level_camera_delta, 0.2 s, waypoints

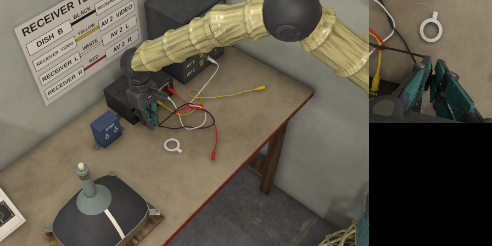R -144 1031 875, 8 99 -7, -68 0 -74, 10. Base. Camera 1119, -2 77 64, 100 3 0

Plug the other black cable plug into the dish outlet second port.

R500501501500500500490 B500500500
